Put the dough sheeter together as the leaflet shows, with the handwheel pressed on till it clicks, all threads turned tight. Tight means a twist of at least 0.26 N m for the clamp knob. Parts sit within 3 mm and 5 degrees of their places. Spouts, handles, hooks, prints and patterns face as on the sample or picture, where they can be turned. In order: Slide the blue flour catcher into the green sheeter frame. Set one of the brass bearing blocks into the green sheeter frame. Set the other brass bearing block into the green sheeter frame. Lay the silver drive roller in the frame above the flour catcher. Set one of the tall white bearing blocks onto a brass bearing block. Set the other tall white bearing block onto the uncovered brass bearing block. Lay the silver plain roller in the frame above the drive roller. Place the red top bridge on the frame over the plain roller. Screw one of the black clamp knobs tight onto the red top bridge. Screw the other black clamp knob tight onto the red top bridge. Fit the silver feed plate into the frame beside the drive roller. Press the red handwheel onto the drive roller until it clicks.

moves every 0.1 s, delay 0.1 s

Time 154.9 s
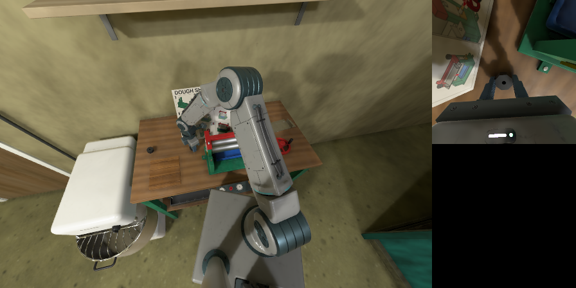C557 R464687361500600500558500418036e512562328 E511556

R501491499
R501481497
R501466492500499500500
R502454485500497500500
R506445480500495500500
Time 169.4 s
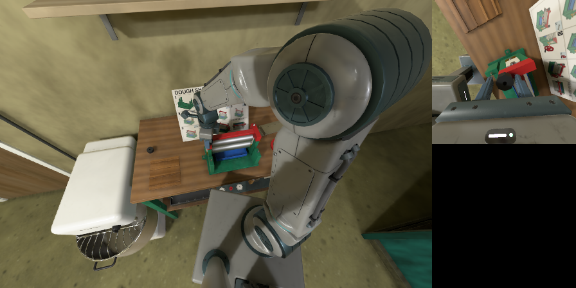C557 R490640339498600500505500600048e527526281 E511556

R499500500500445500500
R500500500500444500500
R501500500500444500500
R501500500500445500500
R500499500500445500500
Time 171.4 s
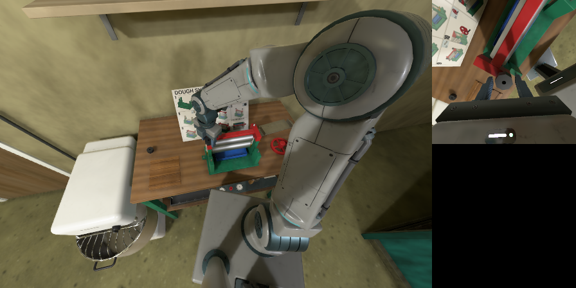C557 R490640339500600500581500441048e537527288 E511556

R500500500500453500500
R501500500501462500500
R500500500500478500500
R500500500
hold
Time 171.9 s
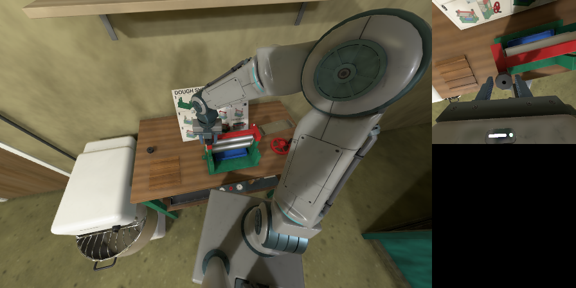C557 R490640339500600500600500503048e540528290 E511556

hold
R500500500501516500485
R500500500500534500500
R500500500500547501500
R500500500500555501500
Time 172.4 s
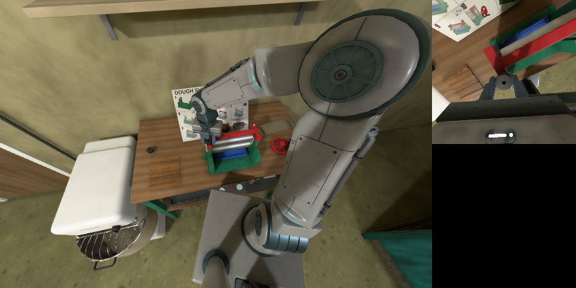C557 R490640339500600500596500471037e539528289 E511556

R500500500500559501500
R500500500500560501500
R500500500500560501500
R500500499501560501500
R500500499501560501500
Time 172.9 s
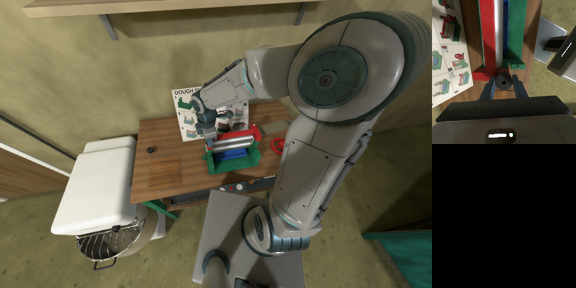C557 R490640339501600500518499402036e535527287 E511556

R501500499501560501500
R501500499501560501500
R501500499501560501500
R501500499501560501500
R501500499501560501500
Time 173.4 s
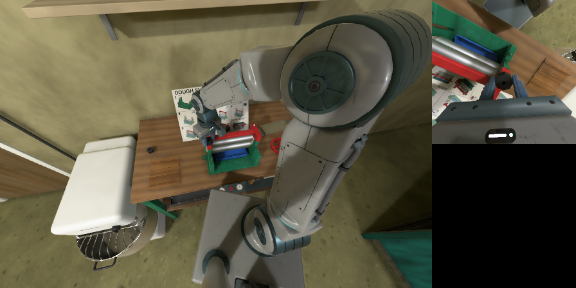C557 R490640339500600499419500441036e532527284 E511556

R501500499501560501500
R501500499500560501500
R500500499500560501500
R500500499501560501500
R500500499501560501500
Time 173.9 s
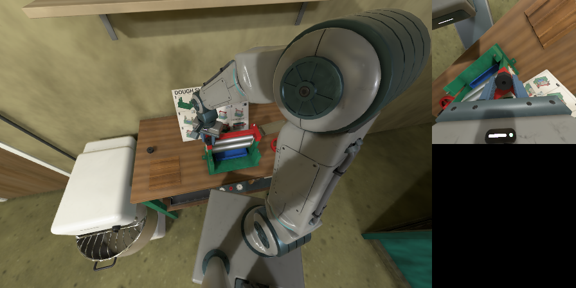C557 R490640339500600499412501547036e529527283 E511556

R500500499501560501500
R500500499501560501500
R500500499501560501500
R500500500501559501500
R501500500501558501500
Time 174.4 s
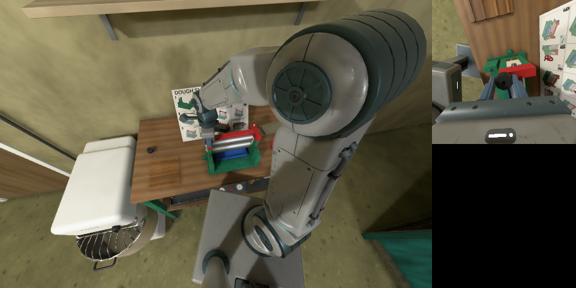C557 R490640339500600499503501600036e527526281 E511556

R501500500502551501500
R501500500502541500500
R501500500501524500500
hold
hold
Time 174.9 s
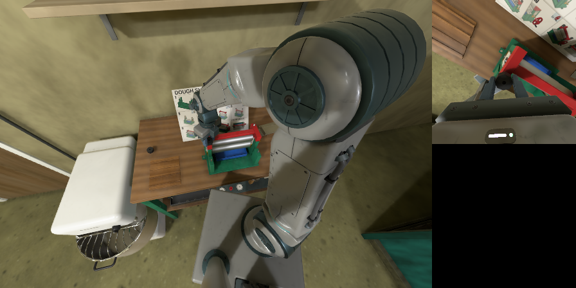C557 R490640339499600499568501573036e525526280 E511556

R501500500501485500512
R500500500501469500500
R500500500501456500500
R500500500501448500500
R500500500501445500500
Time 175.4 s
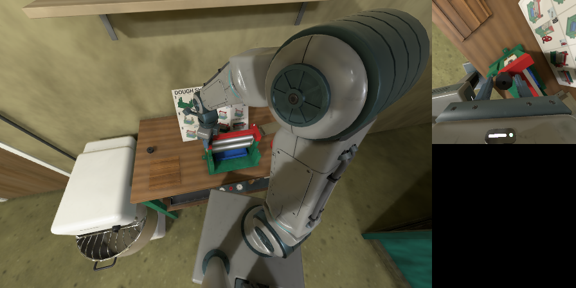C557 R490640339499600500525500597048e526526281 E511556

R500499500501445500500
R500499500500445500500
R500500500500445499500
R500501500500445499500
R500500499500445500500
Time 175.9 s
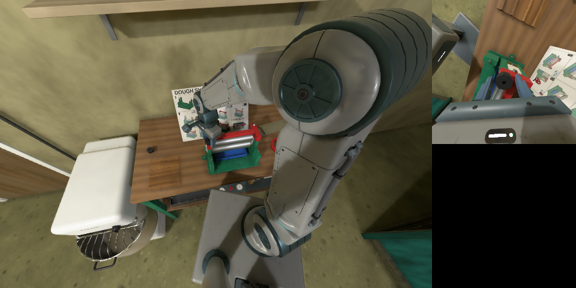C557 R490640339499600500430499571048e528526282 E511556

R501500500500444500500
R501500500500444500500
R500500500500445500500
R500500500500445500500
R500500500501445500500
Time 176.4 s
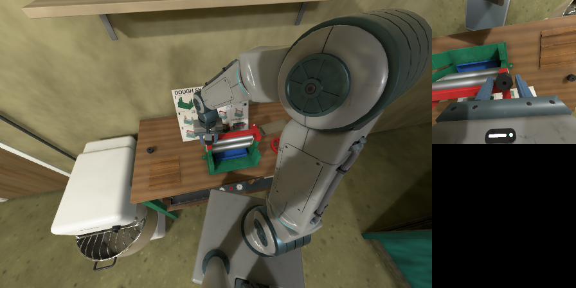C557 R490640339499600499403499476048e531527284 E511556

R500500500501445500500
R500500500500444500500
R500500500500444500500
R501500500500445500500
R501500499500445500500
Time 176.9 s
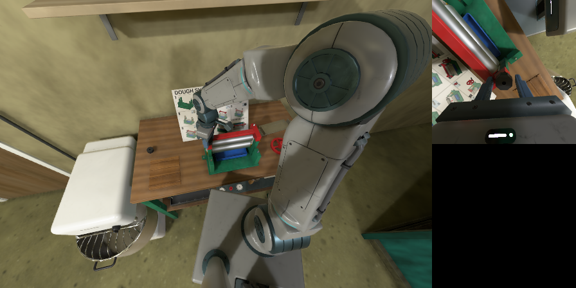C557 R490640339499600498471498404048e533527285 E511556

R500500500501445500500
R500500500501445500500
R500500500500445499500
R500499500500445499500
R500500501500444500500
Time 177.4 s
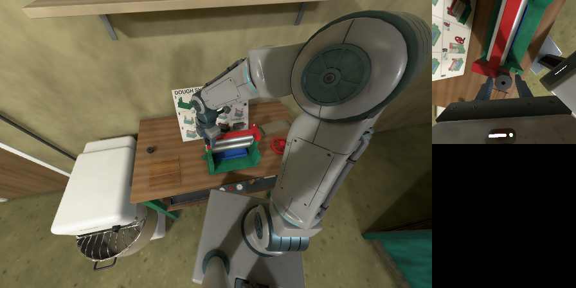C557 R490640339501600499567499426048e536527288 E511556

R501500500500446500500
R501500500500453500500
R500500500501462500500
R499500500500478501500
hold
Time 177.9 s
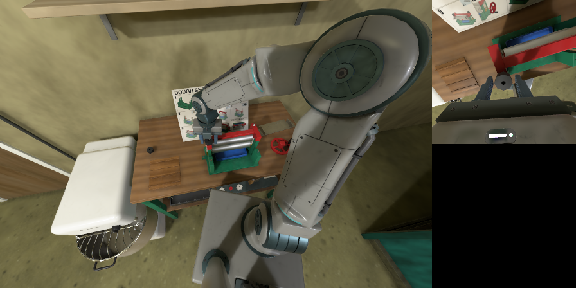C557 R490640339501600500600499502048e540528290 E511556

hold
hold
R500500500500515500484
R501500500500531500500
R501500500500544500500
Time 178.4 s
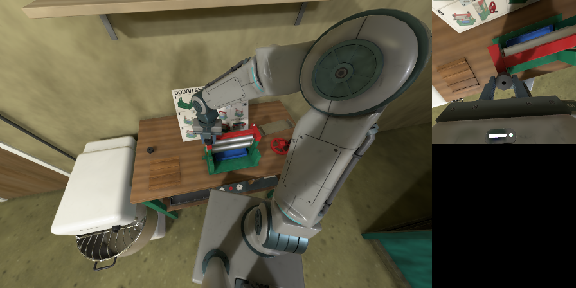C557 R490640339500600499599500489037e540528290 E511556

R501500500500552500500
R501500500500555500500
R501500500500555500500
R501500499500555500500
R501500499500555500500
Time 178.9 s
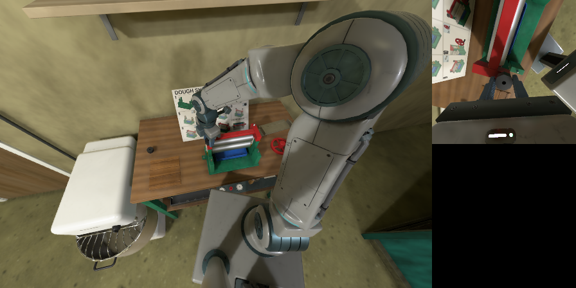C557 R490640339500600499547499412036e536527287 E511556

R501500499500556500500
R501500499500556500500
R501500499500555500500
R501500499500555500500
R501500499500556501500
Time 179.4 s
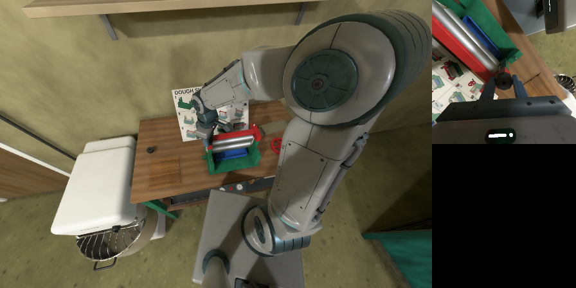C557 R490640339500600499449499414036e533527285 E511556

R501500499500556501500
R501500499500555501500
R501500499500555501500
R501500499500556501500
R501500499500556501500
